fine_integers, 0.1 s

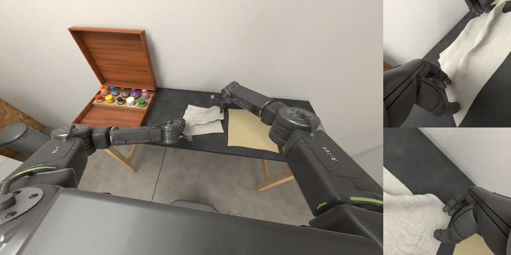R 673 -91 857, -17 1 -99, 99 -2 -17, 36, tips 12 15 105, 17 63 106, 3 64 105, -11 64 102, -23 65 92. L 495 114 857, 17 -1 -98, -98 2 -17, 35, tips 12 -16 105, 18 -63 105, 3 -63 105, -11 -63 102, -24 -66 91. Base. Head 8 55. Camera 122 10 1426, 57 8 -82, 14 -99 0
67349,-9101,85671,-21538,-21052,1775,3576,1233,1533,10488,1737,6317,10552,336,6421,10538,-1059,6377,10212,-2330,6528,9157,49483,11388,85703,-21090,21575,-1966,3475,1222,-1558,10452,1757,-6311,10515,340,-6275,10482,-1062,-6345,10209,-2352,-6555,9140,0,0,0,1407,9612

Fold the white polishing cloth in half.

67963,-8928,85277,-21512,-21040,1844,4368,1246,1542,10490,1780,7503,10613,334,6912,10629,-1056,6383,10208,-2321,6535,9154,48905,11854,85236,-21069,21603,-1903,4923,751,-127,10435,1752,-6280,10508,343,-6282,10478,-1058,-6401,10202,-2343,-6562,9136,1,-10,-1,1400,9604
